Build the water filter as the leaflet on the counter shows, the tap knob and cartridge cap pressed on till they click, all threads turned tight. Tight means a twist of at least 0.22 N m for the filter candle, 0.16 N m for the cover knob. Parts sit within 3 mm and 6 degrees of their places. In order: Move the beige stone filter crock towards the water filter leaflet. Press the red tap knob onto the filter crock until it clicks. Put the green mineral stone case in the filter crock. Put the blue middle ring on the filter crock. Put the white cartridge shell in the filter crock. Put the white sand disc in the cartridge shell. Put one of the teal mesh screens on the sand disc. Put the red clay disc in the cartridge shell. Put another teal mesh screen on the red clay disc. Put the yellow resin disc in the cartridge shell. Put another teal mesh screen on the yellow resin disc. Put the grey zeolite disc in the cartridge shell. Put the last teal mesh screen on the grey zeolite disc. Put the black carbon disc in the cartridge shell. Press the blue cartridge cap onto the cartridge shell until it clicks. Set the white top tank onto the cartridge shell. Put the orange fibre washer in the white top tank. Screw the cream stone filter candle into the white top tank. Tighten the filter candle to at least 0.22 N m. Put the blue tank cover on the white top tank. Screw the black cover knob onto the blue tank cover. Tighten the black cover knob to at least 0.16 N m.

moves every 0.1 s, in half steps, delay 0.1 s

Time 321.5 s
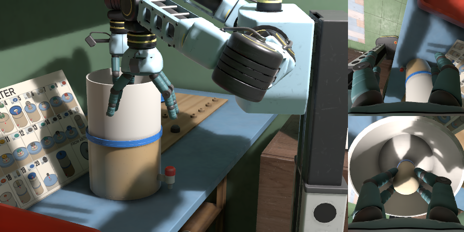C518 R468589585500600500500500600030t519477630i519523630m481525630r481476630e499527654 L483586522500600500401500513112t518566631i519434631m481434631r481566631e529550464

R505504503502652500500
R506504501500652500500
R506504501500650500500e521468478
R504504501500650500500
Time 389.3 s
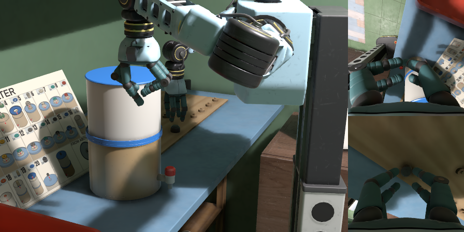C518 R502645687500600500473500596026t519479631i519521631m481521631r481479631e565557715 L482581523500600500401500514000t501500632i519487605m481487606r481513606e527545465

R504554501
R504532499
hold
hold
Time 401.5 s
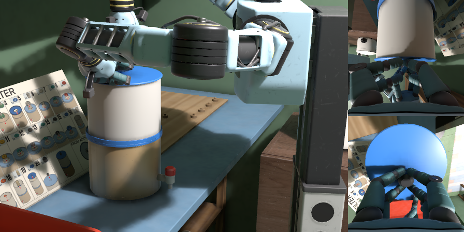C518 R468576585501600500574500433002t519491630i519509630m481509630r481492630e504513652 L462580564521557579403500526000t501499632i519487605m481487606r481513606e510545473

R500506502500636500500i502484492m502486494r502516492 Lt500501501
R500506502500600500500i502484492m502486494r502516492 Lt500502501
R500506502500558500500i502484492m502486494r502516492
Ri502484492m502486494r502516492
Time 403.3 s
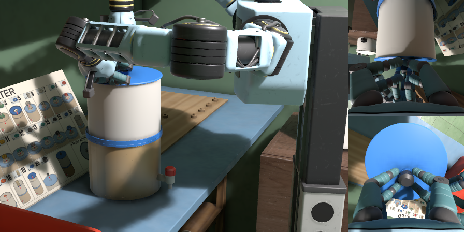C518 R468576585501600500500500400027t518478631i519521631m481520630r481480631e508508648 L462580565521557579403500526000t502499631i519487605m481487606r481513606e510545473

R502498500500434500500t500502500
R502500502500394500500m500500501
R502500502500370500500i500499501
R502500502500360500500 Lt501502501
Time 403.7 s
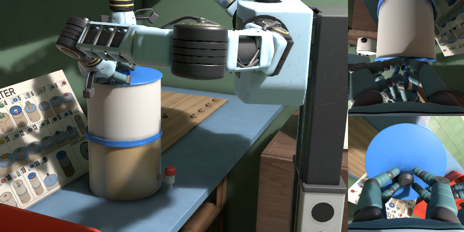C518 R468576585501600500536500407025t519480631i519521630m481520631r481479631e507510649 L462580564521557579403500526000t502500631i519487605m481487606r481513606e510545473

R502498502500356500500
R502498500500356500500
R502500500500356500500e481528510 Lt500502502
R502500500500356500500
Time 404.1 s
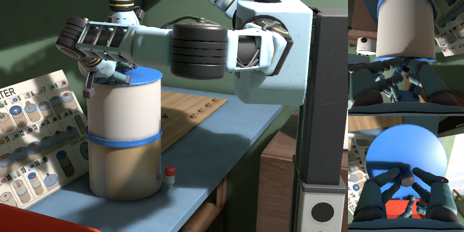C518 R468576585500600500592500460024t519480631i519520631m481521631r481480631e503515652 L462580564521557579403500526000t502499631i519487605m481487606r481513606e510545473

R502500502500356500500
R502498502500356500500 Lt501503502
R502498502500356500500
R502498502500356500500 Lt501504502
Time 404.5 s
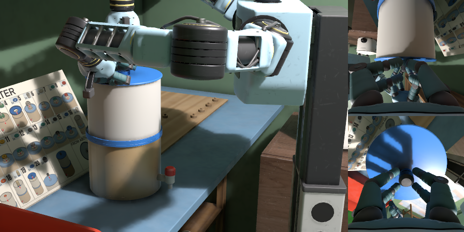C518 R468576584500600501592500538024t519480631i519520631m481521631r481480631e500519654 L462580564521557579403500526000t501499632i519487605m481487606r481513606e510545473

R502500502500356500500
R502500502500356500500
R502500502500356500500e489524504
R502498502500356500500
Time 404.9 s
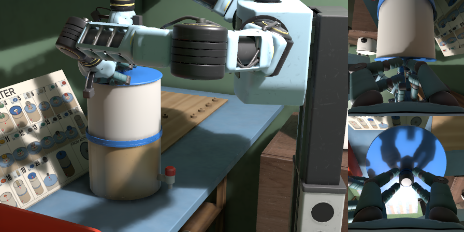C518 R468576584500600501537500593024t519480631i519520631m481521631r481480631e497524655 L462580564521557579403500526000t501499632i519487605m481487606r481513606e510545473

R502498502500354500500
R502498502500354498500
R502500502500356498500 Lt501504502
R502500502500356498500
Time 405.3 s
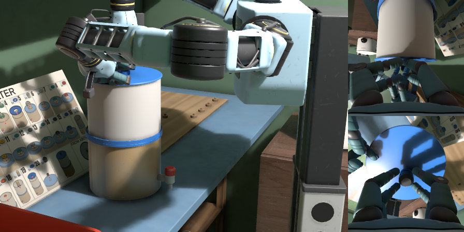C518 R468575584499600500459500591024t519480631i519520631m481521631r481480631e496528656 L462580564521557579403500526000t501499632i519487605m481487606r481513606e510545473

R502500502498356500500
R502500502498356500500e492518500
R502498502500356500500 Lt501505502
R502498502500380500500
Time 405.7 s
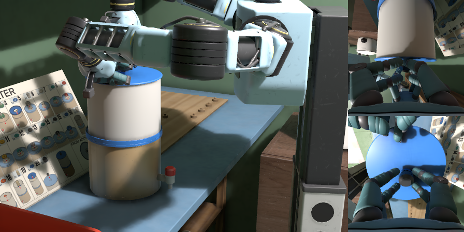C518 R468575584500600500406500534024t519480631i519520631m481521631r481480631e494532656 L462580564521557579403500526000t501499632i519487605m481487606r481513606e510545473

R502498502500422500500
hold
Lt502505502
R500500502500496500500t500504501i500494500m500494500r500504501
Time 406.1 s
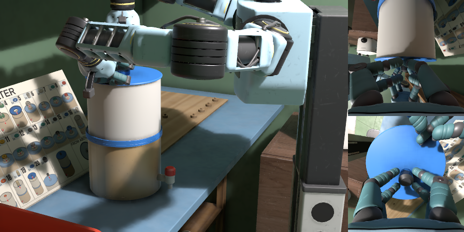C518 R468575584500600500400500491024t519480631i519520631m481521631r481480631e493534656 L462580564521557579403500526000t501499632i519487605m481487606r481513606e510545473

Rt500504501
Rt500505500i500494500
R502500502t500506500i500494500m500494500r500505500
Rt500507500i500494500m500494500r500506500
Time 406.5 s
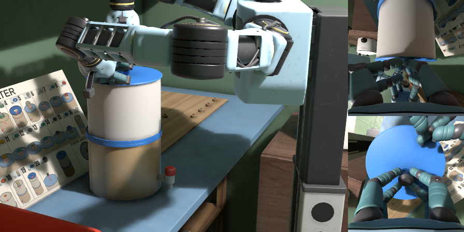C518 R468575584500600500401500490014t519484632i519515631m481515631r481483631e493534656 L462580564521557579403500526000t501500632i519487605m481487606r481513606e510545473

Rt500506500i500494500r500506500
Rt500501499i500494499m500500499r500501499
Rt500505498i500493497m500492497r500507497
Rt500509496i500487494m500485494r500514494
Rt500510496i500488494m500485494
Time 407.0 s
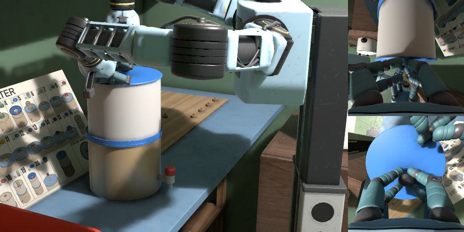C518 R468575584500600500401500490006t519488631i519510632m481513632r481486631e493534656 L462580564521557579403500526000t501500632i519487605m481487606r481513606e510545473

R502500502
R502502502 Lt501504503
R502504502500524500500i500489495
R502502502500566500500m500486494r500513494
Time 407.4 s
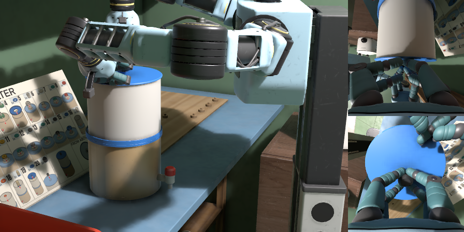C518 R468576584500600500400500490000t519492630i519508630m481511631r481487631e493534656 L462580564521557579403500526000t501499632i519487605m481487606r481513606e510545473

R502502502500604500500i500489495 Lt502506503
R502502502500628500500t499507497i500488494m500485493r500515493
R502502502498638500500t499508496i500486493m500483492r500517493 Lt502505502
R502502502498640502500e510476500
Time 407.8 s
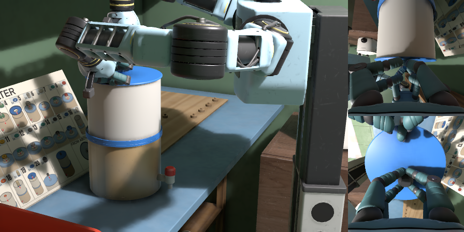C518 R468576585500600500410500543000t519493630i519507630m481511631r481488631e494533656 L462580564521557579403500526000t501499633i519487605m481487606r481513606e510545473

R502502502500642502500r500517492 Lt502506502
R502502500500642502500i500486493m500483492
R502502500500642500500 Lt502505502
R502502500500642500500
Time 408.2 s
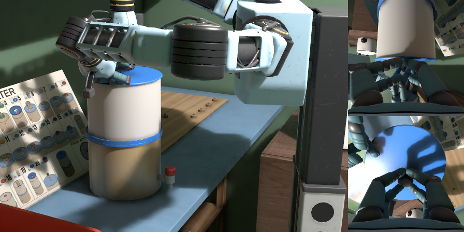C518 R468576585500600500467500594000t519493629i519507630m481511631r481489630e495529656 L462580564521557579403500526000t501500632i519487605m481487606r481513606e510545473

R502500500500642500500
R502500500500642502500
R502502500500640502500e513472497
R500502500500640502500
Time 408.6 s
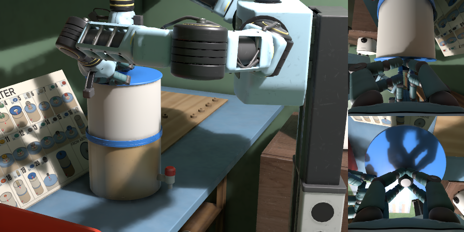C518 R468576585500600500543499590000t519493629i519507630m481511631r481489630e497526655 L462580564521557579403500526000t501499632i519487605m481487606r481513606e510545473

R500502500500640502500
R500500500500642502500 Lt502505503
R500500500500642502500
R500502500500642500500e519468488
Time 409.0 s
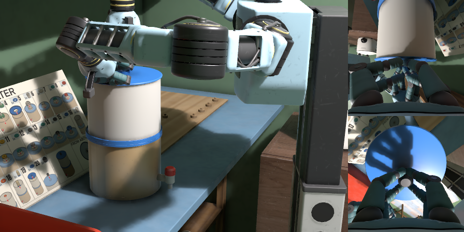C518 R468576585500600500594500534000t519493629i519507630m481511631r481489630e499521654 L462580564521557579403500526000t501500632i519487605m481487606r481513606e510545473

R500502500500642500500
R498500500500642500500
R498500502500642500500
R498500502500642502500
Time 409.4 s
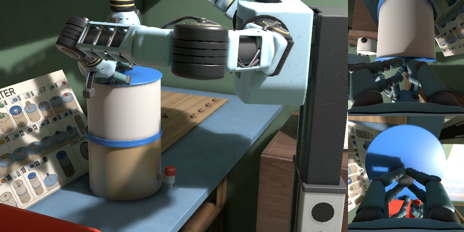C518 R468576585501600500590500457000t519493629i519507630m481510630r481489630e502516653 L462580564521557579403500526000t501500633i519487605m481487606r481513606e510545473

R500502502500642502500 Lt502504502
R500500502502640500500
R500500502500640500500 Lt502503502
R500500502500642500500
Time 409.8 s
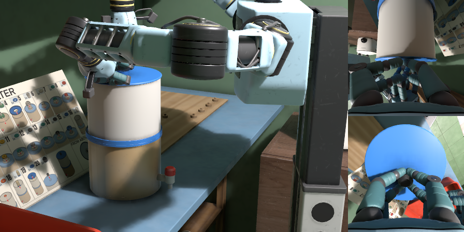C518 R468576584500600500534500406000t519493629i519507630m481510630r481489630e506511651 L462580564521557579403500526000t501501633i519487605m481487606r481513606e510545473

R501500504500618500500e526472477
R501500504500576500500
hold
hold
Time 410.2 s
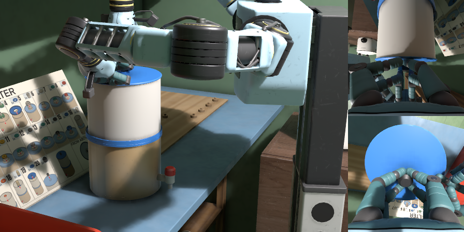C518 R468576584500600500475500403000t519493629i519507630m481510630r481489630e510507647 L462580564521557579403500526000t501500633i519487605m481487606r481513606e510545473

R501500504500504500500
hold
hold
Rr500515493
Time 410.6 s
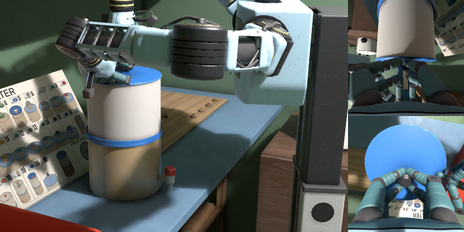C518 R468576584500600500472500404000t519493629i519507630m481510630r481489630e510506647 L462580564521557579403500526000t501500633i519487605m481487606r481513606e510545473

Rt499503498i500493495m500489495r500510495
Rt499494500i500504499m500501499r500499499 Lt503502501
Rt499488502i500512501m500509501r500492501
Rt499487502i500513502m500510501r500491501
R502500502t499488502i500513502m500510501r500491501
Rt500495500m500505500r500495500 Lt502502501
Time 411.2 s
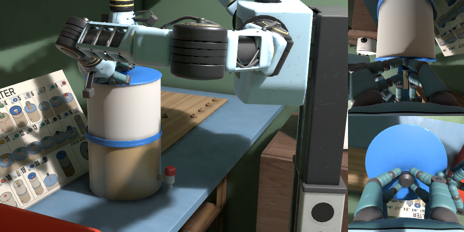C518 R468576585500600500472500404019t518482631i519517631m481518631r481482631e510506647 L462580564521557579403500526000t501500632i519487605m481487606r481513606e510545473

Rt500499500i500503500m500501500r500499500 Lt502501501
R502500500500492500500i500499500
R502500502500456500500t500501500 Lt502500501
R502500502500416500500t500501500
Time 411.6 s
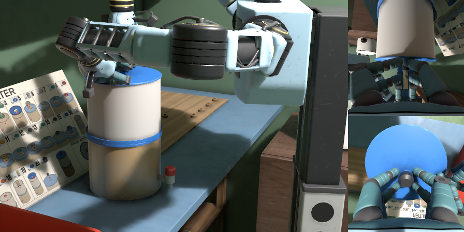C518 R468576585500600500474500403026t518479631i519521631m481521631r481479631e510506647 L462580564521557579403500526000t501500632i519487605m481487606r481513606e510545473

R502498502500382500500
R502498502500366500500
R502498500500362500500
R502500500500360500500
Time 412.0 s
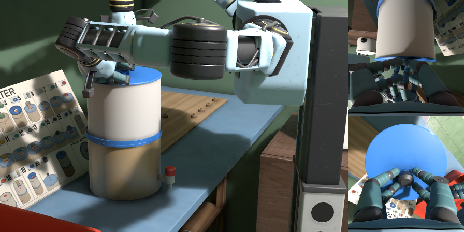C518 R468576585500600500536500407024t518480631i519520631m481520631r481480631e507510650 L462580564521557579403500526000t501500632i519487605m481487606r481513606e510545473

R502500502500360500500 Lt502500501
R502500502500360500500
R502498502500360500500
R502498502500360500500 Lt502500502
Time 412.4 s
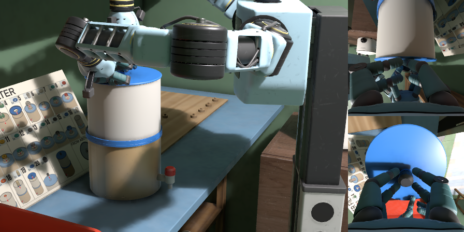C518 R468576585500600500591500458024t518480631i519520631m481520631r481480631e503515653 L462580564521557579403500526000t501500632i519487605m481487606r481513606e510545473

R502498500500360500500e484526507
R502500500500360500500
R502500500500360500500 Lt503502502
R503500503500360500500 Lt503499501
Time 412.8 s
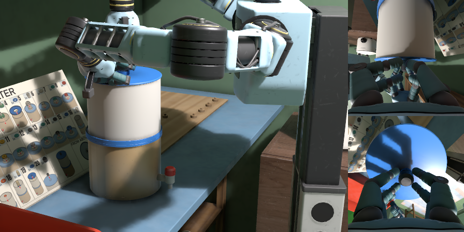C518 R468576584500600500594500534024t518480631i519520631m481520631r481480631e500520654 L462580564521557579403500526000t501499633i519487605m481487606r481513606e510545473

R502498502500360500500 Lt503499500
R502498502500360500500
R502498502500360500500
R503500503500360500500 Lt503502501
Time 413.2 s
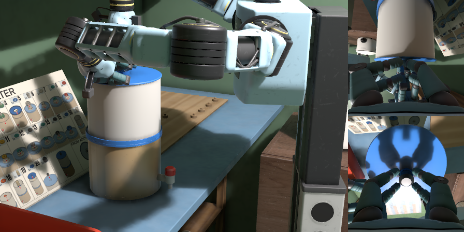C518 R468576585500600500543500590024t518480631i519520631m481520631r481480631e497524655 L462580564521557579403500526000t501499632i519487605m481487606r481513606e510545473

R503500503500360500500e489522502
R502500502500360500500
R502498502500360500500
R502498502500358500500
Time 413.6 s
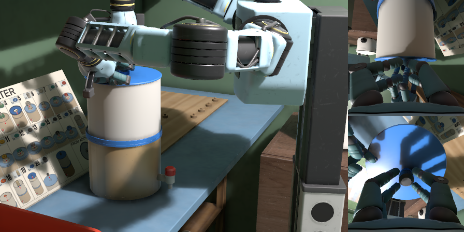C518 R468576585499600500467500595024t518480631i519520631m481520631r481480631e495528656 L462580564521557579403500526000t501500632i519487605m481487606r481513606e510545473

R502498502500358498500 Lt503500501
R502500502500360498500
R502500500500360498500
R502500500500366500500e494516499 Lt502499501
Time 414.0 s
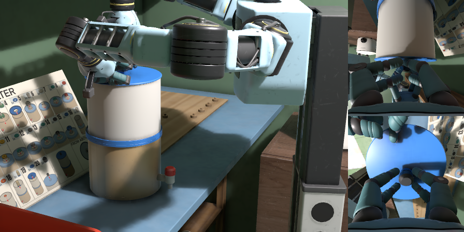C518 R468576585500600500410500544024t518480631i519520631m481520631r481480631e494532656 L462580564521557579403500526000t501500632i519487605m481487606r481513606e510545473

R502498500498402500500
hold
R502498502500478500500 Lt503500502
Rt500505500i500495500m500495500r500505500
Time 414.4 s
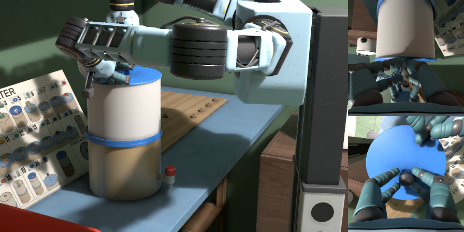C518 R468576584500600499400500494024t518480631i519520631m481520631r481480631e493534656 L462580564521557579403500526000t501499632i519487605m481487606r481513606e510545473

hold
Rt500505500i500495500m500495500 Lt503502502
Rt500505500i500495500m500495500r500505500 Lt503500501
Rt500505500i500495500m500495500r500505500
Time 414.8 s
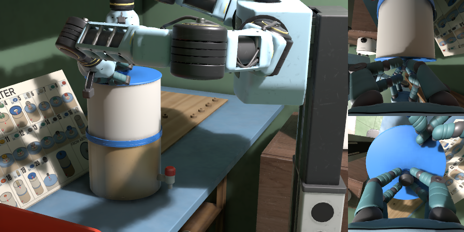C518 R468575584500600500400500492014t518485631i519515631m481516631r481484631e493534656 L462580564521557579403500526000t501499633i519487605m481487606r481513606e510545473

Rt500505500i500495500m500499500r500505500
Rt500501500i500495500r500499500
Rt500503499i500496498m500494498r500505498 Lt503502502
Rt500506497i500490495m500487495r500511495 Lt503503502
Rt500508496i500488494m500485494r500514494 Lt504502501
R502500502
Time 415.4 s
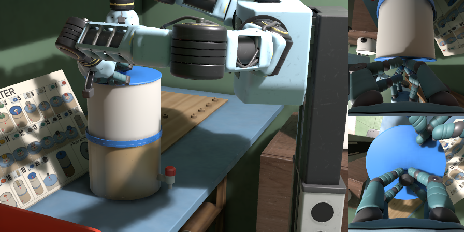C518 R468576584500600500400500493005t518489631i519511631m481514631r481487631e493534656 L462580564521557579403500526000t501499633i519487605m481487606r481513606e510545473

R502502502
R502504502500508500500t500506498
R503504503500544500500
R503504503500586500500i500490496 Lt503500501
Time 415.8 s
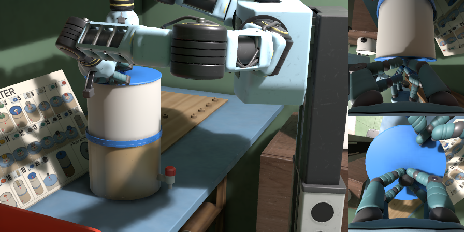C518 R468576584500600500400500493000t519492629i519508630m481512631r481488630e493534656 L462580564521557579403500526000t501500632i519487605m481487606r481513606e510545473

R502502502500618500500t499505498i500489495m500485494r500514495
R502502502500634500500t499506497i500487494m500484493r500515494
R503502503500640502500t499507497i500486493m500483492r500516493 Lt503499501
R503502503500642502500e510476500
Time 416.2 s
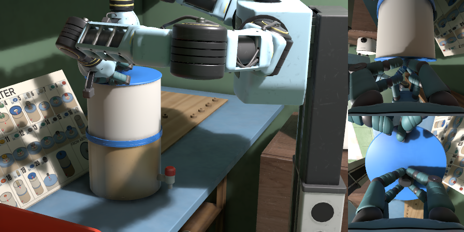C518 R468576584500600500411500545000t519493629i519508630m481512631r481489630e494533656 L462580564521557579403500526000t502500632i519487605m481487606r481513606e510545473

R503502503500642502500
R503502503500642500500
R504502501500642500500 Lt503500502
R504502501500642500500
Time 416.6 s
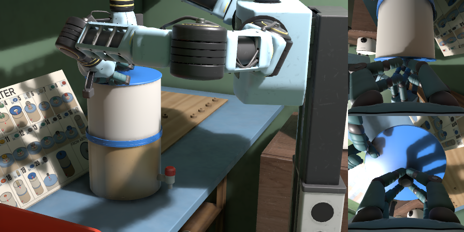C518 R468576585500600500468500595000t519493629i519507629m481511630r481489630e495529656 L462580564521557579403500526000t501499632i519487605m481487606r481513606e510545473

R504502501500642502500 Lt503501502
R502502500500642502500e513470495
R502502500500644502500
R502502500500644500500 Lt503502502
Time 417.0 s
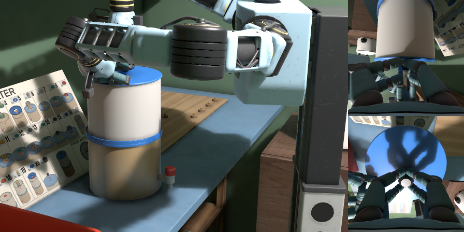C518 R468576585500600500545500590000t519493629i519507629m481511630r481489630e497525655 L462580564521557579403500526000t501498632i519487605m481487606r481513606e510545473

R502502500500642500500
R502502500500642500500
R502502500500642500500 Lt503502502
R500502500500642502500
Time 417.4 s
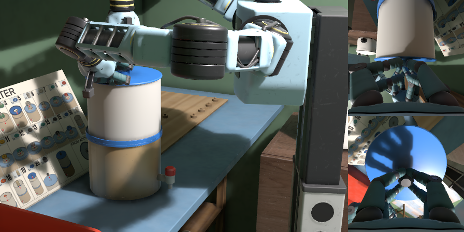C518 R468576585500600500595500532000t519493629i519507629m481511630r481489630e499521654 L462580564521557579403500526000t501499632i519487605m481487606r481513606e510545473

R500502500500642500500e520468486 Lt504503502
R500502500500642500500
R500502500500642500500
R500502500500642500500
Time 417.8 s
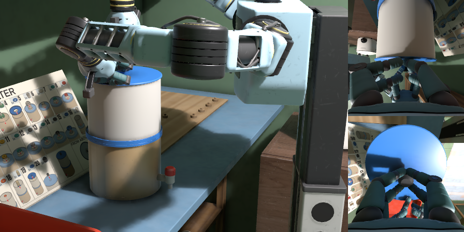C518 R468576585500600500590500455000t519493629i519507629m481511630r481489630e502516653 L462580564521557579403500526000t501500632i519487605m481487606r481513606e510545473

R500502500500642500500
R500502502500642500500
R500502502500642500500
R500500502500636500500
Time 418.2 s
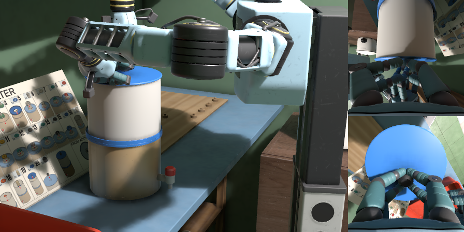C518 R468576585501600500532500405000t519493629i519507629m481511630r481489630e506511650 L462580564521557579403500526000t501500632i519487605m481487606r481513606e510545473

R500500502500598500500
R500502502500556500500
R499502504 Lt503502502
hold
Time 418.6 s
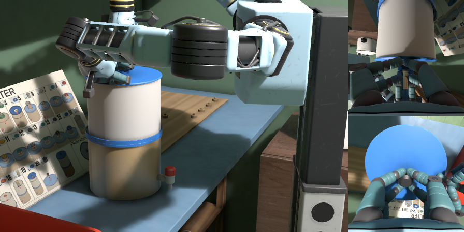C518 R468576584501600500473500404000t519493629i519507629m481511630r481489630e509507648 L462580564521557579403500526000t501500632i519487605m481487606r481513606e510545473

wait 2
Rt499505498i500489495m500486494r500514494
Rt499498500i500499499m500495498r500505498
Rt500490501i500509501m500505500r500495500 Lt503501502
Rt500487502i500512502m500509501r500491501
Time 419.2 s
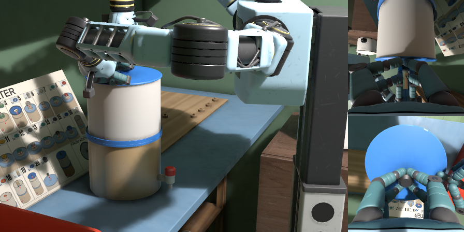C518 R468576584501600500469500405000t519493629i519508629m481511630r481489630e509507648 L462580564521557579403500526000t501500632i519487605m481487606r481513606e510545473

Rt499487502i500513502m500509501r500491501
R500500502i500512502r500492501
Rt500498500i500505500m500503500r500497500
Ri500501500
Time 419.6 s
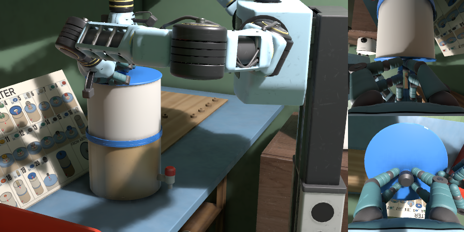C518 R468577585501600500469500405025t518479631i519520631m481520631r481480631e509507648 L462580564521557579403500526000t501499632i519487605m481487606r481513606e510545473

R504498501500476500500t500501500i500498500r500501500 Lt504503502
R502498502500434500500i500498500m500499500 Lt504504502
R502500502500396500500
R502500502500372500500
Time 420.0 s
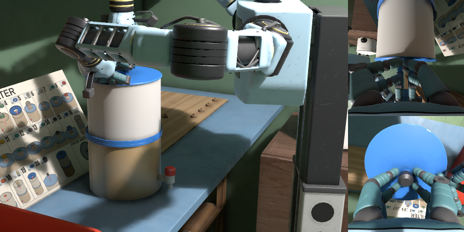C518 R468576584501600500481500402025t519479631i519521631m481521631r481480631e508508648 L462580564521557579403500526000t501499632i519487605m481487606r481513606e510545473

R502500502500362500500 Lt503502502
R502500502500360500500e479528514
R502500502500360500500
R502500500500358500500
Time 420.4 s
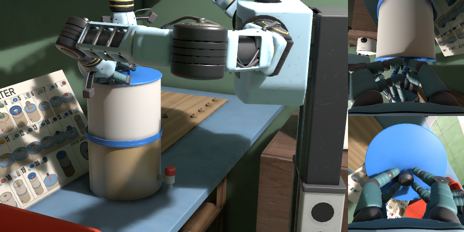C518 R468576585500600500551500414025t518480631i519520631m481520631r481480631e504513651 L462580564521557579403500526000t501500632i519487605m481487606r481513606e510545473

R502498500500358500500
R502498502500358500500
R502498502500358500500
R502500502500358500500
